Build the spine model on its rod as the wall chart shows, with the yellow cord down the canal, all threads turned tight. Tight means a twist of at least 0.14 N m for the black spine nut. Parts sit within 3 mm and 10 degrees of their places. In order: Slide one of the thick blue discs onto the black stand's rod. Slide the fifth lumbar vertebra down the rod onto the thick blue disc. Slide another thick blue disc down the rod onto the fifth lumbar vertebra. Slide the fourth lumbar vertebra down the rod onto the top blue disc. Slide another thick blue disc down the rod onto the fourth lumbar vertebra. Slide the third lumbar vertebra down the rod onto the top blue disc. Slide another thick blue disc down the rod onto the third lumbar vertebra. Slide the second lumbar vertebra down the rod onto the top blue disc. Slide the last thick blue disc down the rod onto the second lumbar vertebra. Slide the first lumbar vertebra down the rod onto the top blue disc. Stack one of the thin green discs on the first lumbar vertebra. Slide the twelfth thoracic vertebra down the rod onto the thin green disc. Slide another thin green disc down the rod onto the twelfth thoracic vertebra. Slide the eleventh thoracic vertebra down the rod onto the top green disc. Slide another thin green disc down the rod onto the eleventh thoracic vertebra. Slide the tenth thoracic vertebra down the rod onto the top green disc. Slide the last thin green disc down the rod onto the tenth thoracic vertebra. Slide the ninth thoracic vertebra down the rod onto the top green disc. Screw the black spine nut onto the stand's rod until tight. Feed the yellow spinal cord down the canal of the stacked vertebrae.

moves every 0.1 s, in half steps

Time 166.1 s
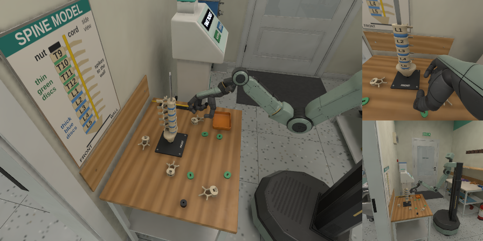C545 R521670426477587455411500546026t522525629i522587630m508552590r487548580e633662411

R521546516501464499500
R521546516500464500500
R521546516500464500500
R521546516501464499500
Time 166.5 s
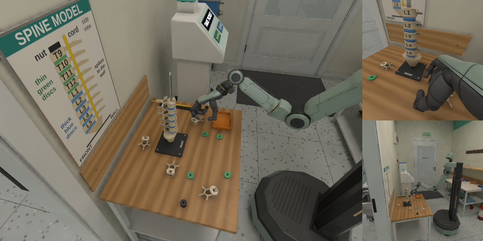C545 R526680429491587452402500519026t522525629i522587630m508552590r487548580e633661416

R522546515503466500500
R522544512501466501500
R522542512500466500500
R518536510500472500500
